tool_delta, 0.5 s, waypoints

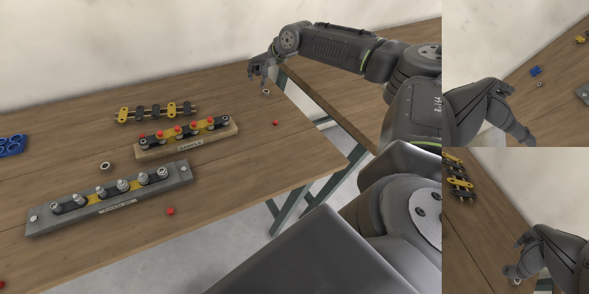R 121 424 624, -1 100 -1, -63 0 78, 23, tips 12 15 105, 13 64 105, 5 36 62, -8 34 55, -18 33 50. L -566 218 62, 0 100 0, 54 0 -84, 81, tips 13 10 103, 18 -89 104, 3 -90 105, -11 -90 102, -24 -88 86. Base. Head -33 51. Camera 520, 0 78 62, 100 0 0

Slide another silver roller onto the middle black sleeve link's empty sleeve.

R423508552499499512501t500500500i500501500m500500499r500500500l500500500 L500500500500500500500 B500500500
